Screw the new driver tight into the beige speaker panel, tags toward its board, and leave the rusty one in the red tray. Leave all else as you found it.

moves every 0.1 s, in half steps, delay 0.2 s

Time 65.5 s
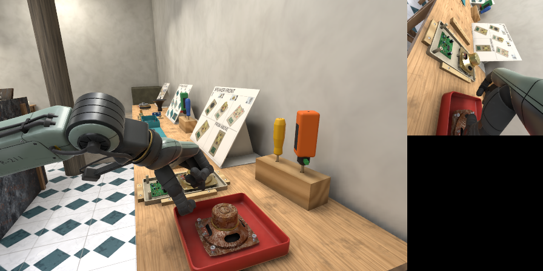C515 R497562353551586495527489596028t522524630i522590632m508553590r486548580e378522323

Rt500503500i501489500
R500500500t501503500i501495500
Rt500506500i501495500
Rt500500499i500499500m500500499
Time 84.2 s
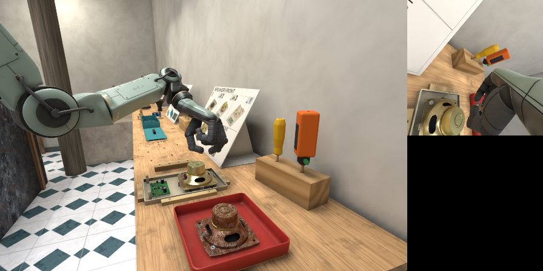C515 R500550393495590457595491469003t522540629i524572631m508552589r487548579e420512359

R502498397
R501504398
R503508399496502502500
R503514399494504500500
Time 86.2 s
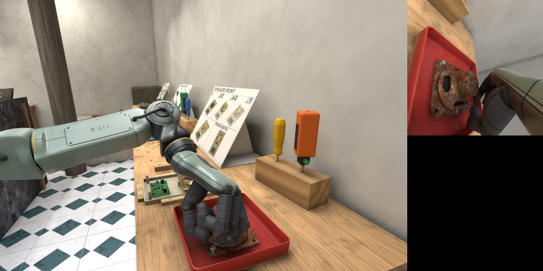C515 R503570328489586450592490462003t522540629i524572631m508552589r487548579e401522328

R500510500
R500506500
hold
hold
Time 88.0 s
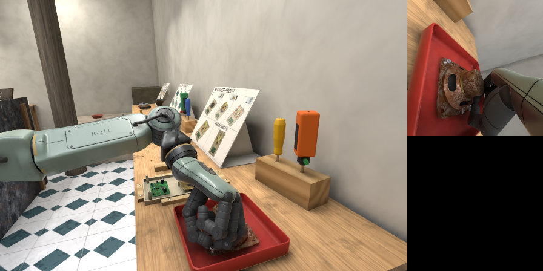C515 R503572328490586450592490462000t522545629i525566631m508552582r487548573e401522328

R500496500m500500496r500501497
R500488500
R500472500t501507496m500501497r500501497
R499458501
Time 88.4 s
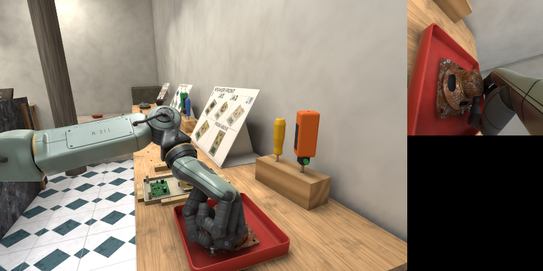C515 R503571329489586450592490462000t522545629i526566631m508552578r487550570e401522328

R488446513
R479440529501502499500m500501499r500502499
R470450554
R464466575
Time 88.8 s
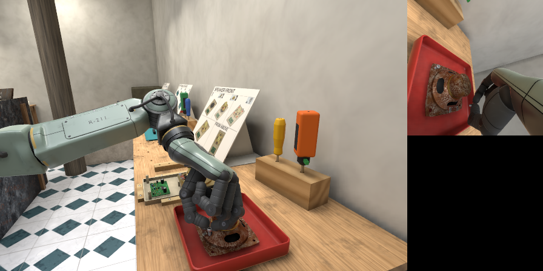C515 R500560332490587451592489462000t522545629i526566631m508554576r487551568e401522328

R466488591
R470506598
R475518599500502503500
R478522599
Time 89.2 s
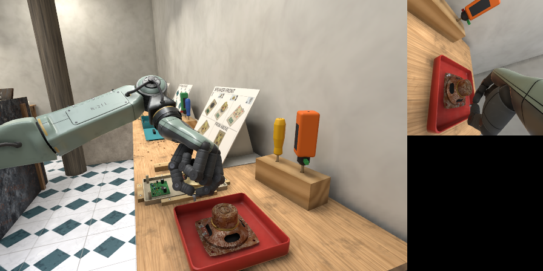C515 R494556348491587451592488462000t522545629i526566631m508554575r487552567e402522331

R480524599
R482526597
R483528590499500501500
R484530580
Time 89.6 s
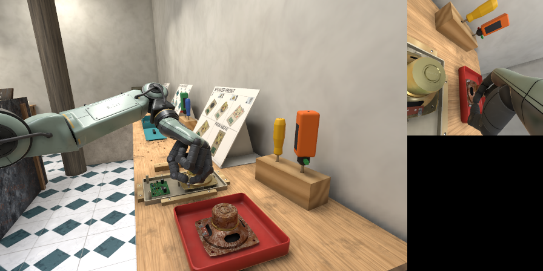C515 R489560369490586451592489461000t522545629i526566631m508554575r487552567e407520341

R490528553
R494522524
R497512506
R500504500
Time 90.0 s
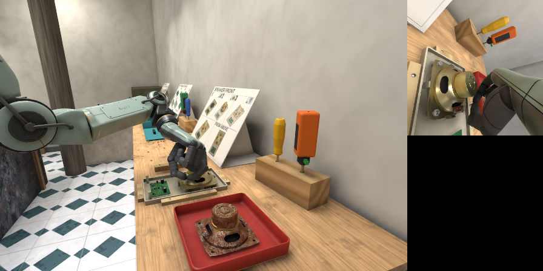C515 R486566384490586449592488462000t522545629i526566631m508554575r487552567e412517351

hold
hold
R500504500506500500500
R500506500508498500500
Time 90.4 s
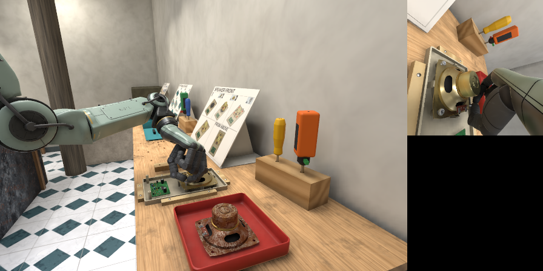C515 R486567384489586450592489461000t522545629i526566631m508554575r487552567e412517352

R501508499
R501508499501500499500
R500508500
R500506500501500499500
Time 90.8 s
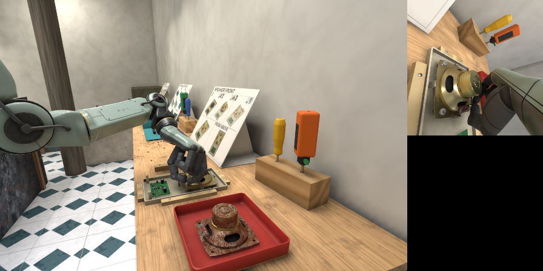C515 R486569384490588453592490462000t522545629i526566631m508554575r487552567e411517350

hold
R500500500
hold
hold
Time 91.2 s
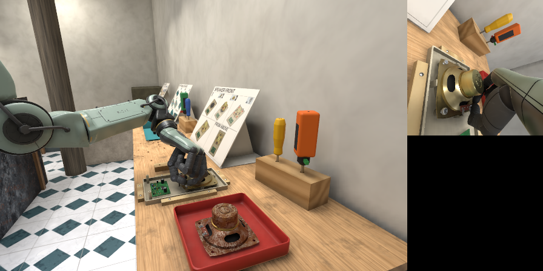C515 R486570384491588454592490462000t522545629i526566631m508554575r487552567e411517350

Rt501503498i500497498
Rt501500500i500499500
Rt500499500i500501500
Rt500499500
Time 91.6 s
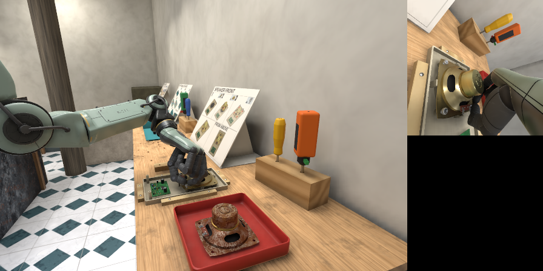C515 R486570384491588454592490462000t522545629i525566631m508554575r487552567e411517350

Rt500498500i500502500
Rt500498500i500502500
Rt500495500i500505500m500500501r500500501
Rt500495500i499506500m500499506r500498505
Ri499504499m500499507r500498506
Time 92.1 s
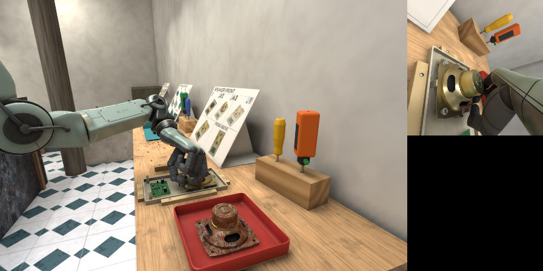C515 R486570384491588454592490462000t522543629i525568632m508554575r487552567e411517350

Rt500499500m500500507r500499506
Rm500500507r500499506
Rm500499506r500499506
Rm500499505r500498505
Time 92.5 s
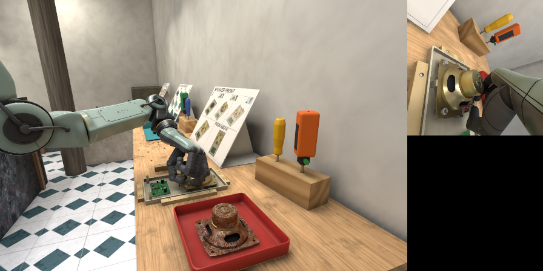C515 R486570384491588454592490462006t522538629i524573631m508553584r487550575e411517350

hold
hold
R500490500t500502499i499499499
R501478499t500504498i500497498m500500498r500500498
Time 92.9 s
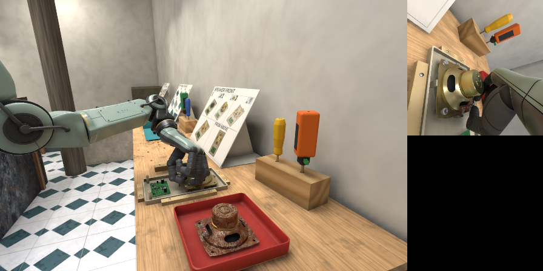C515 R486570384491588454592490462005t522539629i524573631m508552589r487548580e411517350

R508466491t500501500i500499500m499500500r500501500
R518462481499500501500t500502499i500498500m500500499r500500499
R538466461499498501500t500499501i500501501m500500501r500500501
R557474446497496500500m500500501
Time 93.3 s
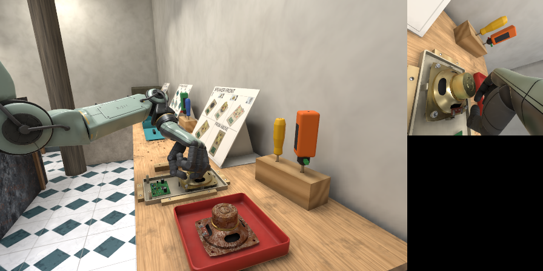C515 R488563382490588454592490462002t522541628i524571630m508552588r487549579e411518349

R565484438497496500500t500499501
R568492435497494500500
R568498432497494500500
R566506433496494499500
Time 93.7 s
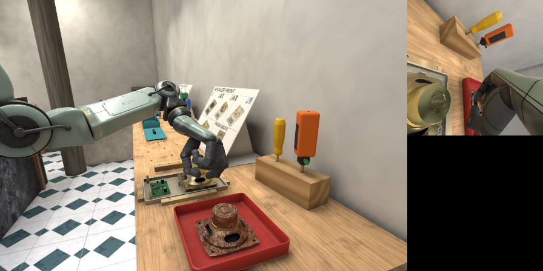C515 R500559371491587452593490464002t522541629i524572630m508552589r487548579e414518346

R558520442
R546530455499496499500
R527532473
R511526491
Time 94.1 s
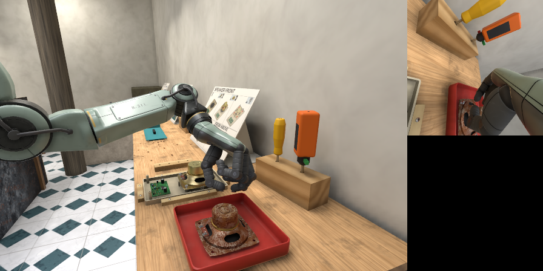C515 R513562357492586450594490467002t522540629i524572630m508552589r487548580e418518343

R501514499
R500504500
hold
hold
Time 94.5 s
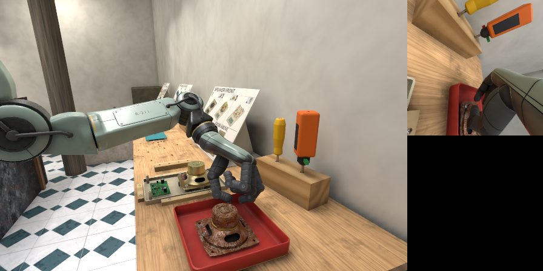C515 R516566355493586450594490469002t522540629i524572630m508552589r487548580e419517342

R500510500
R499518501
R497520500
R500518500
R500514500
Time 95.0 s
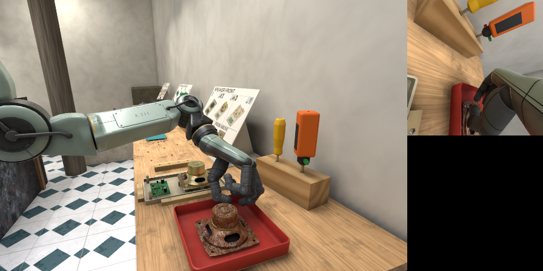C515 R516569355493586450594490469002t522540629i524572630m508552589r487548580e418518342

R500510500
R500506500
hold
hold
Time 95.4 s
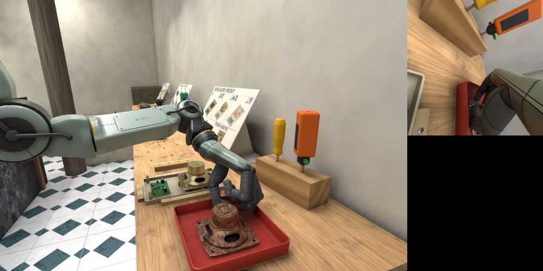C515 R516572355493586450594490469002t522540629i524572630m508552589r487548580e419517342

Rt500502500i500499500
Rt500505500i500495500
Rt500505500
Rt500504500i500495500
Rt500504500i500495500
Rt500499500i500499500
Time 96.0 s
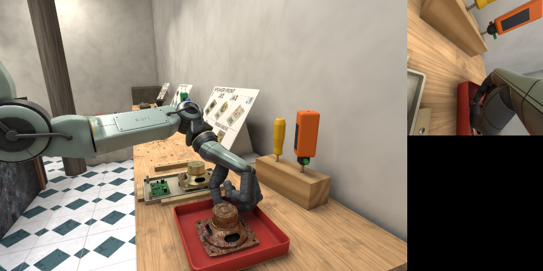C515 R516572355493586450594490469000t522544629i524568631m508552589r487548580e419517342

Rt501501498i501498498m500500499r500500499
Rt501504497i501496497m500500496r500500497
Rt501505497i501495497r500500496
Rm500500496
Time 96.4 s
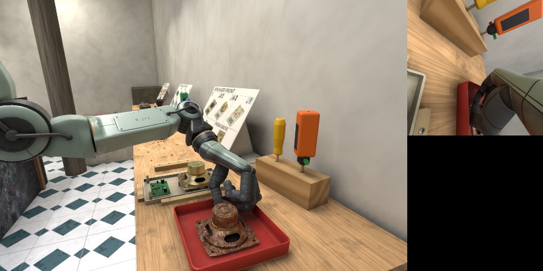C515 R516572355493586450594490469000t522545629i525567631m508552589r487548579e419517342

Rt501506497m500500496r500500497
Rm500500496r500500497
Rm500500496r500500497
Rm500500496r500501497
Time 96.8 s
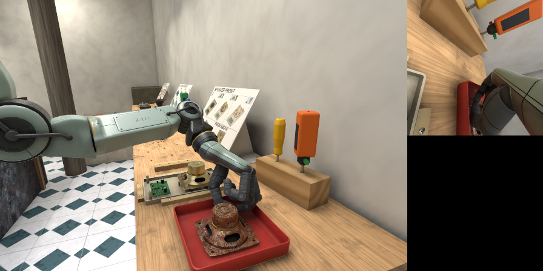C515 R516572355493586450594490469000t522545629i525567630m508552583r487548575e419517342

R500494500m500500496r500501497
R500486500
R500472500m500501498r500501497
R499462501500496500500
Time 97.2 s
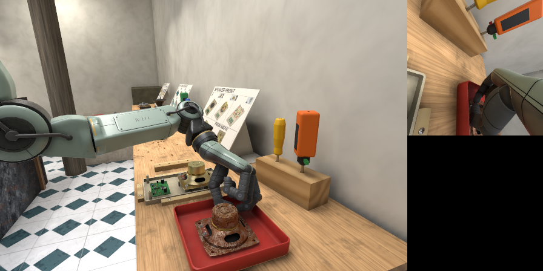C515 R516571355493586450594490469000t522545629i525567630m508552578r487549571e418518342

R496462510499488499500
R492468520497478500500m500501499r500502499
R491476527499470501500
R490484529500466500500
